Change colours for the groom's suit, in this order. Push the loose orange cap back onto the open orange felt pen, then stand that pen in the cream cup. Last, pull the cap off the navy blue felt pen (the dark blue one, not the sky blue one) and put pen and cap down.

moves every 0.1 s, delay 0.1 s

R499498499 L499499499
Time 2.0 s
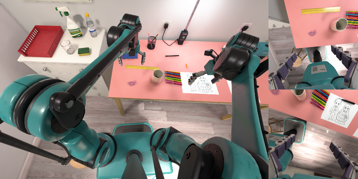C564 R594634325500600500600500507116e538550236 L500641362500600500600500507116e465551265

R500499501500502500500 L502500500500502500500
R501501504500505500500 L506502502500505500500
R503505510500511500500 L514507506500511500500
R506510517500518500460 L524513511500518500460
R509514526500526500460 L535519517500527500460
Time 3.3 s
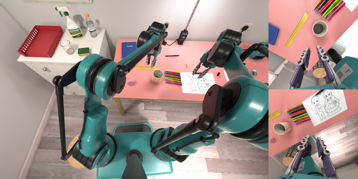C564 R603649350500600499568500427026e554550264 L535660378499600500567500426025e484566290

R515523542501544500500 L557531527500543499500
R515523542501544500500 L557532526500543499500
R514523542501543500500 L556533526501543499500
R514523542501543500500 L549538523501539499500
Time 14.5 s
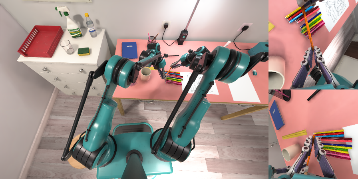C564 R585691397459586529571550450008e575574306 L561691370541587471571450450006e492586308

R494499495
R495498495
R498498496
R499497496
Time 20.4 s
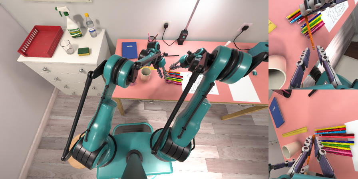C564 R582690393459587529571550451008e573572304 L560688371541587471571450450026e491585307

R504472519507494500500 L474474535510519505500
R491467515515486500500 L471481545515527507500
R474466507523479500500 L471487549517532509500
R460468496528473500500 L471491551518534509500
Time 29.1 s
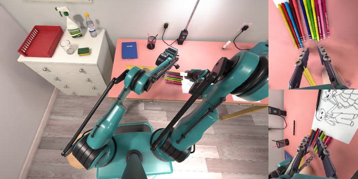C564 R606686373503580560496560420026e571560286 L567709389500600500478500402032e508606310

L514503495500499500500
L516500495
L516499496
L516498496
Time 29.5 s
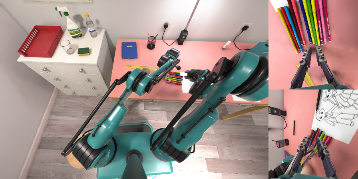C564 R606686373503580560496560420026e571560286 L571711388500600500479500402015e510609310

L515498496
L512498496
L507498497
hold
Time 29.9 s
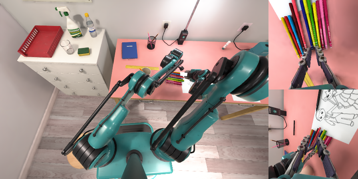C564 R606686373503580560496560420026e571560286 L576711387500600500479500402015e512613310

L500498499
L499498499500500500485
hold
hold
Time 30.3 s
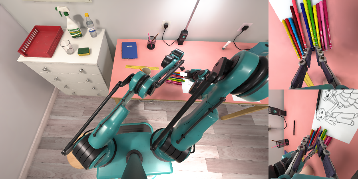C564 R606686373503580560496560420026e571560286 L577711386500600500479500402012e512613310

hold
hold
hold
R500494497 L500494499
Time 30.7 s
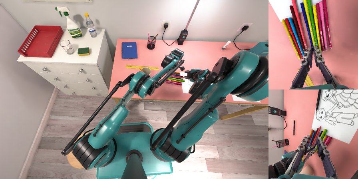C564 R606686373503580560496560420026e571560286 L577711386500600500479500402006e512613310

R500492494 L500488499
R500495497 L500477499500499500500
R499501501 L499468497499497500500
R500504504 L500462495497493500500
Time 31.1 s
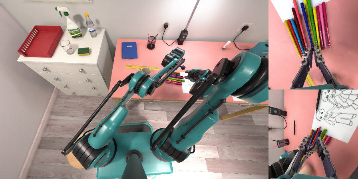C564 R606685372503580560497560420026e570559284 L577707386500600500480499402006e512612309

L500463492495488500500
L500469492494488500500
L500479493495490500500
L499488496497494500500
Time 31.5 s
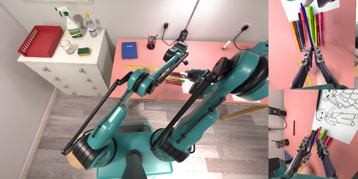C564 R606686373503580560496560420026e571560286 L577696384500600494491494401006e511607308

R499498499
hold
hold
R500502502
R501507506499501500500
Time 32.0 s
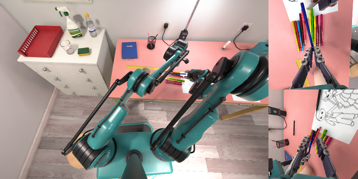C564 R606686373503580560496560420026e571560286 L577694384500600492495492400006e511607308

R503515511
R504520515
R505520514
R504515511
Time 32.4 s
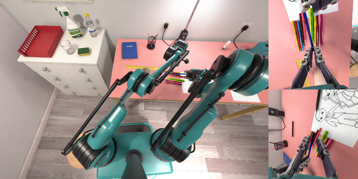C564 R607692377503580559496559420026e573563291 L577694384500600492495493400006e511607308

R502508506
hold
hold
hold
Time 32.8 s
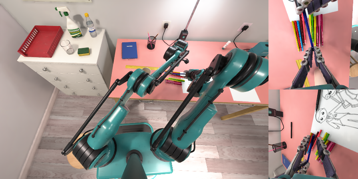C564 R608695379503580559496559420026e576567295 L577694384500600492495492400006e511607308

R499498499501500500474
hold
hold
hold
R500498499
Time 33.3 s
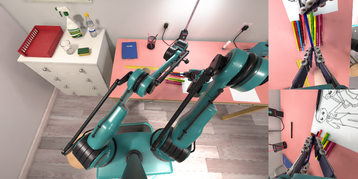C564 R608695379503580560496560420008e576567295 L577694384500600492494492400006e511607308

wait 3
L499498499
hold
R500498499
hold
hold
R501498499 L498498499
L497498499
R502498499 L496498499
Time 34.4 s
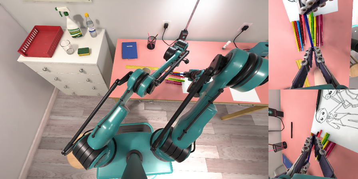C564 R608695379503580560496560420008e576567295 L577695384500600492495492400006e511607308

R504498499 L495498499
R505498499 L493498500
R507498499 L491498500
R506498499 L492498500
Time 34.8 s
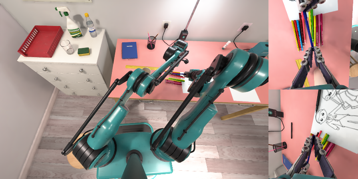C564 R610695379503580560496560420008e577567295 L576694384500600493495493400006e510606308

R506498499 L493498499
R506498499 L492498499
R507498499 L492498499
R506498498 L492498499
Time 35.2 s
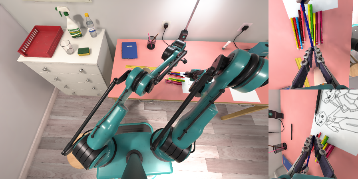C564 R612695379503580560496560420008e577567295 L574694384500600493495493400006e509604308

R505498498 L493498499
R503498499
hold
hold
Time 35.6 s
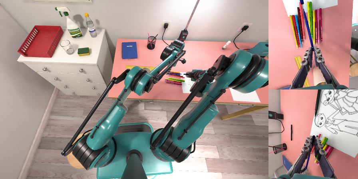C564 R614695379503580560496560420008e578568295 L572694384500600492495492400006e508602308

hold
R502499498497500500500 L499502502501502500500
R504500497493500500500 L499508506503506500500
R510503494487500500500 L499519511505511499500
R515506492480500500500 L499528514507514499500
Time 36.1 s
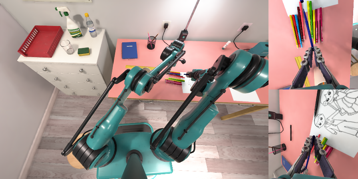C564 R614695379503582558496558418008e578568295 L572695385500600493493493400006e508603308

R522509489472500501500 L498533512506511499500
R527511486466500502500 L498532508504507500500
R530513485463501502500 L499526503
R528515485465501501500 L500518500
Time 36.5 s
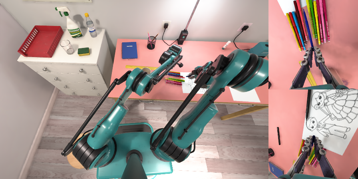C564 R621699376502594533495533406008e579569297 L572706389500600500480500402006e509608310

R520520489474501500500 L500509499
R511524493485500500500 L499503499
R504523496
R501517498
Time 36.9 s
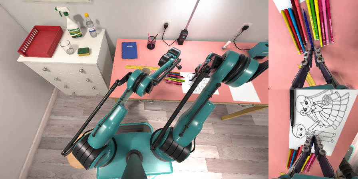C564 R628705372500600501494501400008e583579305 L572711389500600500479500402006e510611310

R500509499
R499503499500500500510 L499498499500500500510
R499500499500500500507 L499498499500500500509
hold
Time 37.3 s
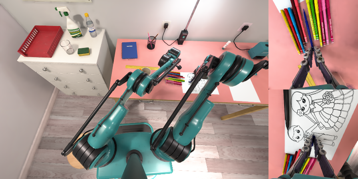C564 R629710372500600500495500400008e585582308 L571711389500600500479500402006e510611311

hold
hold
hold
R499493499 L500494499
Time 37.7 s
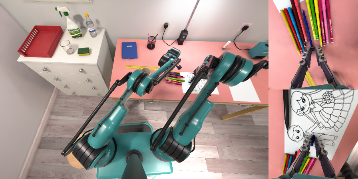C564 R629711372500600500495500400015e585582308 L571711389500600500479500402015e510611311

R499487499500500500540 L499488499500500499540
R500477499500500500540 L498477499500500499540
R502467499500500500540 L496466499500500500540
R505455500500500499539 L493454499500500500525
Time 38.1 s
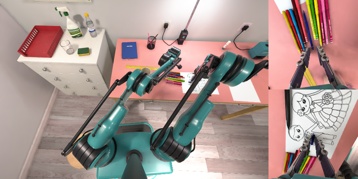C564 R629708372500600499495499400021e584581307 L571708389500600500479500402035e509609310

R509447500 L489447498
R510447500 L487448498
R510453499 L488454498
R508465499 L491465498
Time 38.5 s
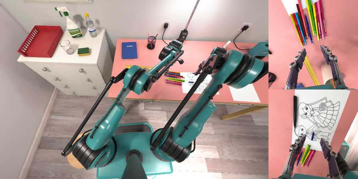C564 R631693372501600499495499400055e581573301 L569693389500600500479500402057e506600308

R505476499 L494476499
R503486499 L496486499
L498493499
hold
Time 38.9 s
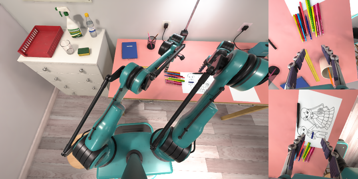C564 R634683372501600499495499400060e580570298 L567684389500600500479500402060e504594306

R499498499
hold
hold
hold
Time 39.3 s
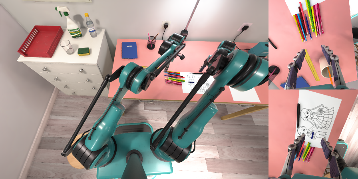C564 R634683372501600499495499400060e580570297 L566683389500600500479500402060e504594306

hold
hold
hold
hold
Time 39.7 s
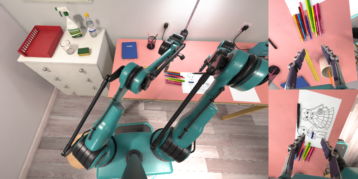C564 R634683372501600499495499400060e580570297 L566683389500600500479500402060e504594306

done
